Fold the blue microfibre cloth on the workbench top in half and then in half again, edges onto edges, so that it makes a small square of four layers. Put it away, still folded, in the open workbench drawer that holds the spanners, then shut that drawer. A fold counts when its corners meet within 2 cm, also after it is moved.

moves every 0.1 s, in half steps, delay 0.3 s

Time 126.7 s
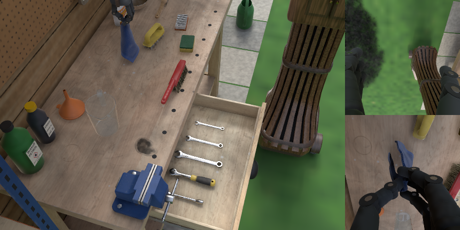C551 R438738577501600500599499489002t500494645i523501645m500514648r477501645e513700610 L716723461500600500405500532126t500576645i523426647m500426647r477426647e761623521

hold
hold
R502506496499492498500
R506512491499486498500
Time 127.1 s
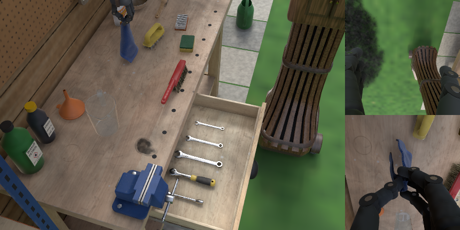C551 R438738577501600500599499489002t500494645i523501645m500514648r477501645e513700610 L716723461500600500405500532126t500576645i523426647m500426647r477426647e761623521

R506516488500482500500
R508516487500482500500
R509520481500486500500
R512522476500490500500
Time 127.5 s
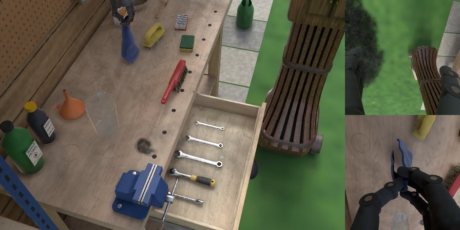C551 R438739576501600500600498493002t500494644i523501645m500514648r477501645e513701610 L716723461500600500405500532126t500576645i523426647m500426647r477426647e761623521

R517526468
R517530463500498503500
R521534460
R522534462
